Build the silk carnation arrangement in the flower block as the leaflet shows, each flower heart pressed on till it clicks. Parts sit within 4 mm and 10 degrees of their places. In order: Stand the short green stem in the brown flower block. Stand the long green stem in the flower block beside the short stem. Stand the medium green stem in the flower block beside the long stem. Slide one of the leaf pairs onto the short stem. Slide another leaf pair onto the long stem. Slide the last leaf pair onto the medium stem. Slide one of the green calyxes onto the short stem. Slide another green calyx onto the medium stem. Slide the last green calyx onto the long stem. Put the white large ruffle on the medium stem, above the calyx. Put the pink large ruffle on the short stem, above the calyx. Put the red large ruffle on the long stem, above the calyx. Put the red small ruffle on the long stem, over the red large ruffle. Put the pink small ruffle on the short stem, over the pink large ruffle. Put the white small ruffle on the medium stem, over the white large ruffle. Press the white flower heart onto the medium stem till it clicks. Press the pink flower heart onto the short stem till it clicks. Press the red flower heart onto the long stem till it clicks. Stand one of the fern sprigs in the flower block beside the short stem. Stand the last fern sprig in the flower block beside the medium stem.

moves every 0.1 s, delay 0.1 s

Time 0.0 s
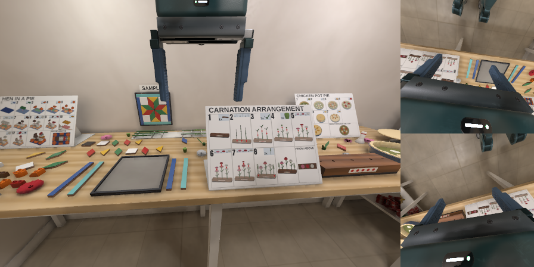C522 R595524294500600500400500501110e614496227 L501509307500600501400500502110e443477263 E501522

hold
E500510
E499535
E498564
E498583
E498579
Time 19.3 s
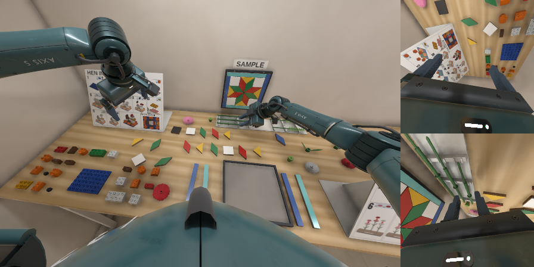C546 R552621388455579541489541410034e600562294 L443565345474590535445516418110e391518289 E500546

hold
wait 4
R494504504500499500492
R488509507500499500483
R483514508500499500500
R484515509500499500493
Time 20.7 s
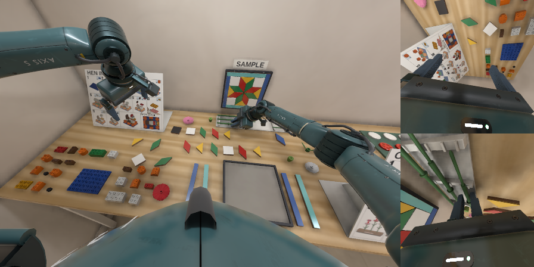C546 R543630393454579540491541409015e587567300 L443565345474590535445516418110e391518289 E500546

hold
R500503500
R500503500500500500485
hold
hold
hold
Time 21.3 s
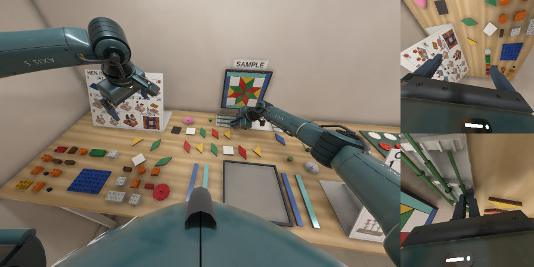C546 R542631394453579541491541409008e585567301 L443565345474590535445516418110e391519289 E500546

hold
hold
R500492497
R500481494500498499500
R504468492502496497500
R509462490504494495500
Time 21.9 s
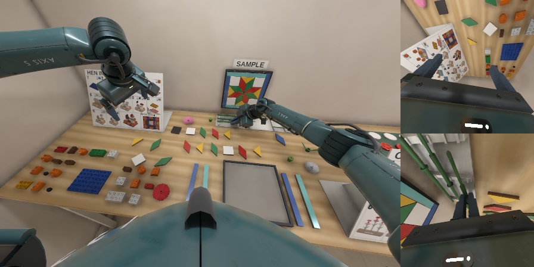C546 R542625393454579540493542410007e588565300 L443565345474590535445516418110e391519289 E500546

R514462491507492492500e528476492
R516466493509490490500
R518467494509489490500
R518468494509489490500
R518467494509490489500
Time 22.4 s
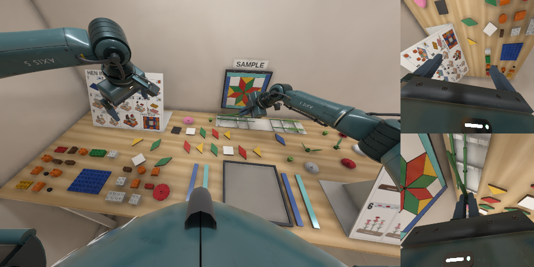C546 R551606389460580545516555418007e603554295 L443566345474590535445516418110e391519289 E500546

R518468494509490489500
R518467494509490490500
R518467494509490490500
R518467495509490489500
R518467495509490489500
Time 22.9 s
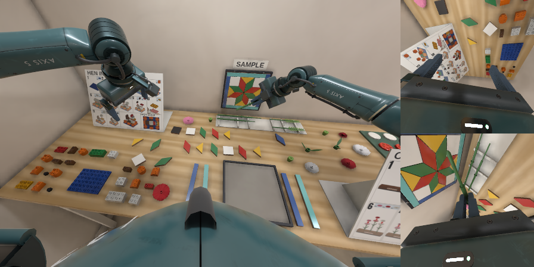C546 R561588385467578552542562434007e612546289 L443566345474590535445516418110e391519289 E500546

R518467495509490490500
R518468494509490490500
R518468494509490490500
R517469495509490490500
R513476496507493492500
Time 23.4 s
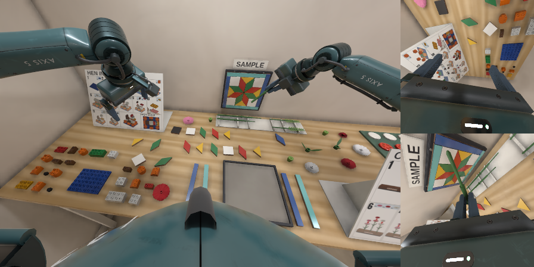C546 R572569383471575560565561455007e618540282 L443566345474590535445516418110e391519289 E500546

R508484498504495495500
R504492499502497497500
hold
hold
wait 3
R500501500
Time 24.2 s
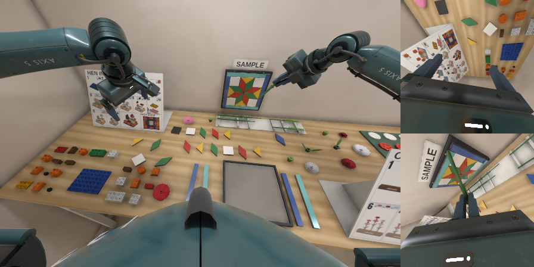C546 R575563382472573562572558463007e621538279 L443566345474590535445516418110e391519289 E500546

hold
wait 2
B500499499
B500495494
R500500500 B501490488
B501485482
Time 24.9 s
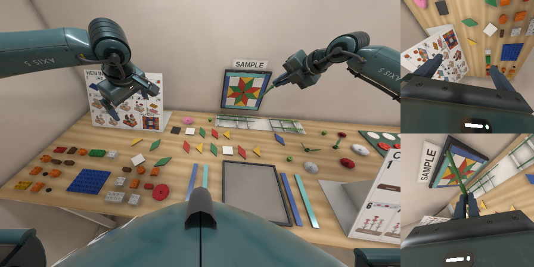C546 R575564382473573562572558463007e621538279 L443566345474590535445516418110e392519289 E500546

B501481476
B502477470
B502473466
B502470462
B502467459
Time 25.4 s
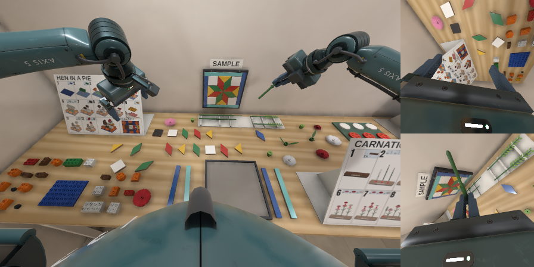C546 R575563382473573562572558463007e621538279 L443566345474590535445516418110e391519289 E500546

B502465456
B502464454
B502464454
B502464454
B502464455
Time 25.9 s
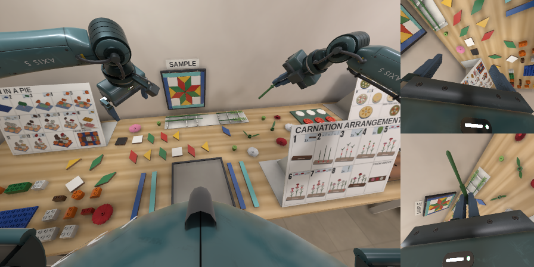C546 R575564382472573562572559463007e620538279 L443566345474590535445516418110e391519289 E500546

B502466457
B502468460
B501471463
B501474468
B501478473
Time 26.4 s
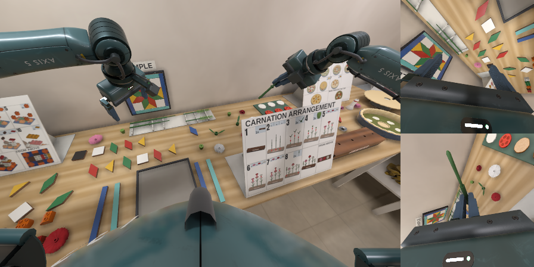C546 R574564382472573562572559463007e620538279 L443566345474590535445516418110e391519289 E500546

B502483478
B501488483
B501492490
B500497496
hold
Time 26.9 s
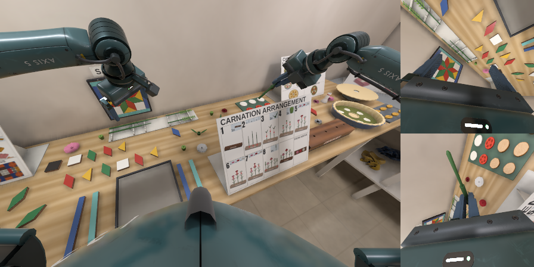C546 R574564382472573562572559463007e620538279 L443566345474590535445516418110e391519289 E500546

hold
hold
hold
L495507504502496500495
L488515509504492501486
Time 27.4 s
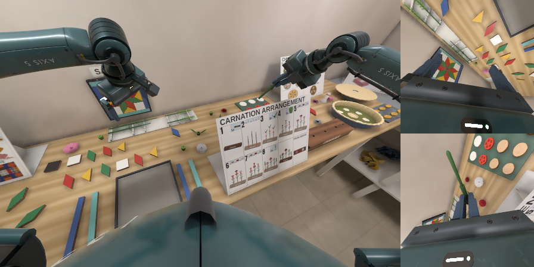C546 R574564382472573562572558463007e620538279 L443566345474590535445516418110e391519289 E500546

L482523513505488501500
L478529517506485501489
L475532518507484501500
L475532518508483501489
L475532518509483501500
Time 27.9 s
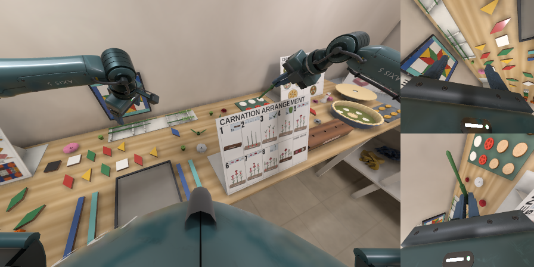C546 R574564382472573562572559463007e620538279 L433579352464586536465524409087e390525290 E500546

L475532518508484502489
L475531518508484502500
L475532518508483502490
L476532518508483501500
L476532517508483501490
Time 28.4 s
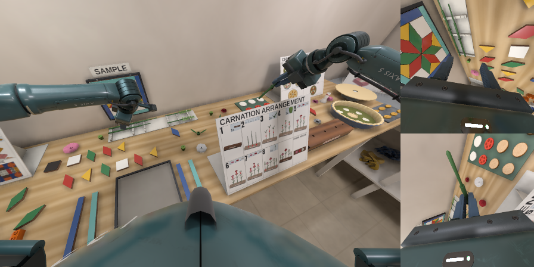C546 R575564382472573562572558463007e621538279 L419596363451580535495537407058e393534294 E500546

L476532517508484501500
L475531517508484501490
L476531518508484501500
L478530517508484501495
L483524513506487501500
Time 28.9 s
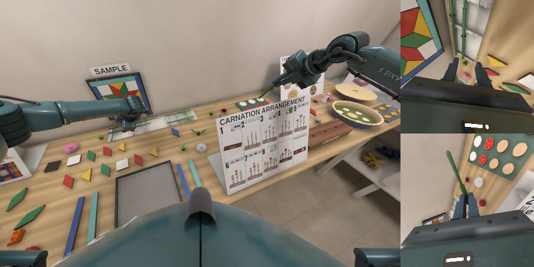C546 R575564382473573562572558463007e621538279 L406614372439574528523550416039e400545299 E500546

L488516509504492501500
L494507504503496501500
L499502501501499500500
hold
hold
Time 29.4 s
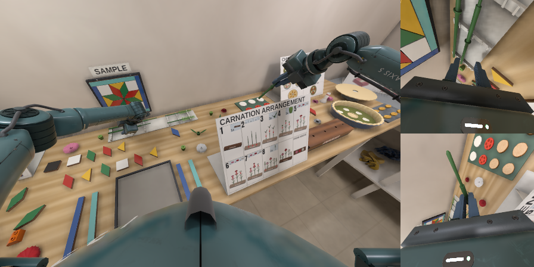C546 R574564382472573562572559463007e621538279 L400622376434572524533556424034e406552301 E500546

L495505506501502500486
L489511512501504500481
L488514512501504500500
L490512508
L491510506
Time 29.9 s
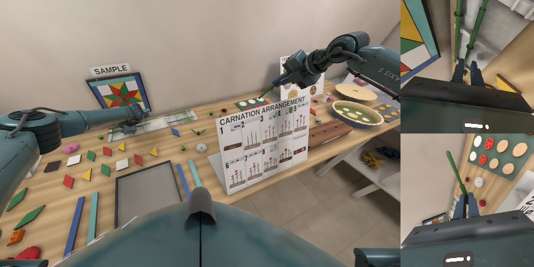C546 R575564382472573562572558463007e621538279 L396626380436571527530557423015e407554302 E500546

L492510504
L495506502
hold
L499503500
L499503500500501500485
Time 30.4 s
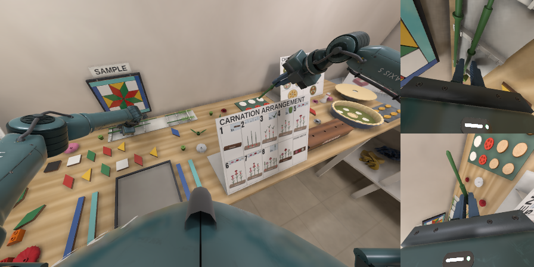C546 R574564382472573562572559463007e620538279 L393629382436571528530557423015e409557302 E500546

hold
hold
hold
hold
hold
R511500504502498498500 L501491495
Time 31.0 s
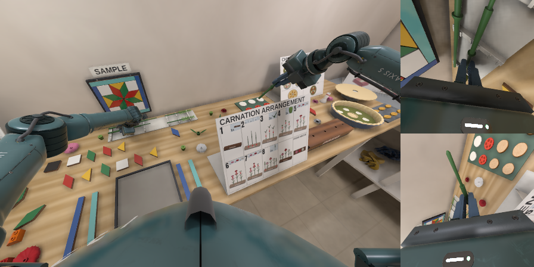C546 R574564382472573562572559463007e620538279 L393629382436571529529557423007e409557302 E500546

R524499508504496495500 L504480491499500499500
R538499511506493493500 L513472485500500497500
R548500513508491491500 L524472479500501494500e476475489
R552502512510490489500 L533476474500502492500
R552505509511490488500 L539482471500503490500
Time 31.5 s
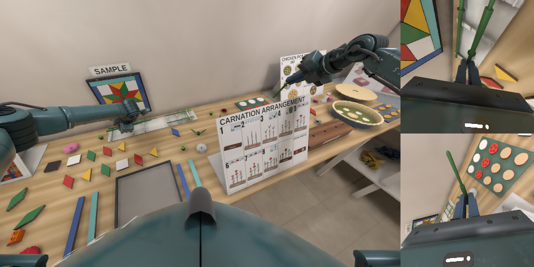C546 R593564387473570566583552479007e622539277 L401618375441575530531556423007e399548298 E500546

R551510504510490488500 L542484470500504488500
R548514498510490488500 L543484470499504488500
R544518491510489488500 L544485472499504488500
R541522484510489488500 L546485474500504488500
R536527478510489488500 L548485476500504488500
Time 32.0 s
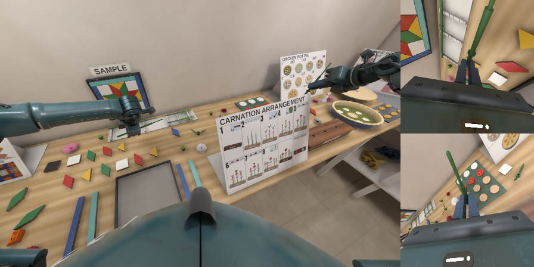C546 R619571386473562573594535505007e625544272 L424609358461586534536548420007e391542292 E500546

R532531474510489488500 L550486479500504488500
R528533471510490489500 L552487483500504488500
R525534468509490490500 L553488486500504488500
R524534467508490490500 L553488489500504488500
R523532469508490490500 L554489492500504488500
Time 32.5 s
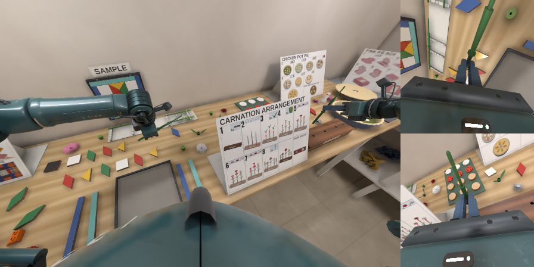C546 R635589370469554578595513529007e631549256 L452601348484592537540540417007e393541294 E500546

R518526476506492492500 L555490495500504488500e521496515
R512518484504495494500 L555490497500504488500e523496515
R506509492 L554490498500504488500e523501514
R502503497501499499500 L551491498500504489500e523502513
L541492498500503491500e519501510
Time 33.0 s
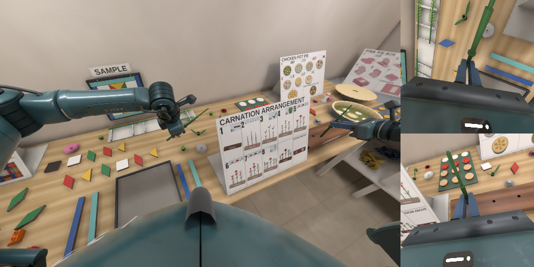C546 R642600361467550580592500538007e632551249 L482596345507593537541531414007e404541302 E500546

L528494499500502494500e512502506
L514497499500501497500
hold
hold
hold
L500500500
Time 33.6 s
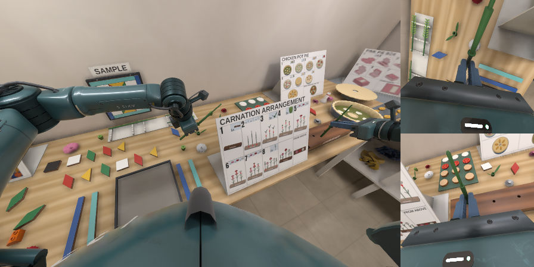C546 R642600360466550580592500539007e632551249 L492593345515592536541528413007e411541305 E500546

hold
R499500500
hold
R499500500
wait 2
R497503508499500500500
R493507515
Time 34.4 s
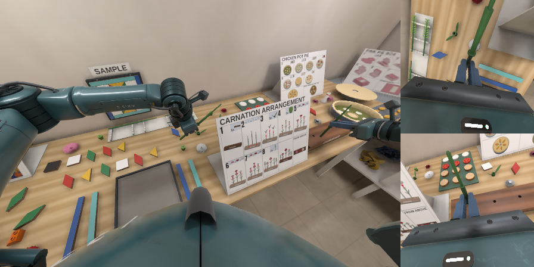C546 R642600361466550580592500539007e632551249 L492593345515592536541528413007e411541305 E500546

R492509515499500499500
R496508509
R499507504
R500507501
R500504500
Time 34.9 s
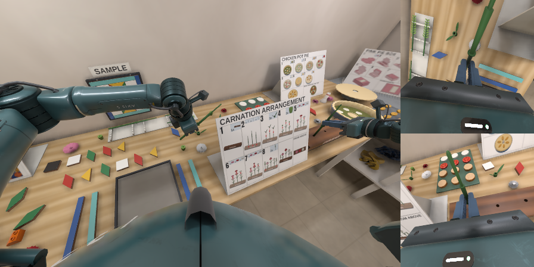C546 R639604366467552579592500539007e630555255 L492593345515592536541528413007e411541305 E500546

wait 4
R501499500
hold
hold
hold
R500504500500500500509
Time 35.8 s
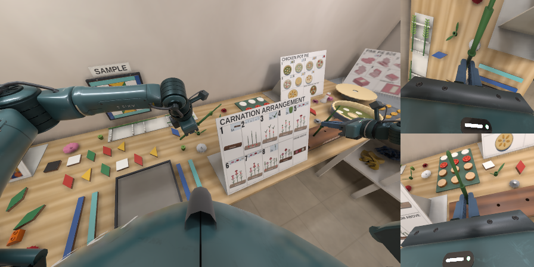C546 R639604366467552579592500539007e630556255 L492593345515592536541528413007e411541305 E500546

R500508500
R499510500
R499510500
R499510500
R500509500
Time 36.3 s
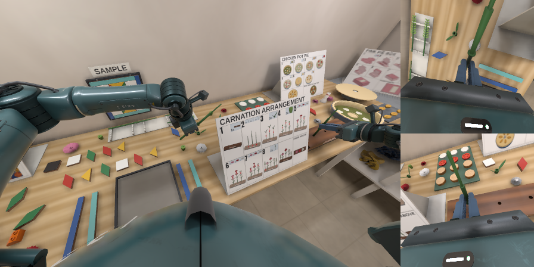C546 R639609366466552579592500539008e629558256 L492593345515592536541528413007e411541305 E500546

R500508500
R500507500
R500504500
hold
R500500500
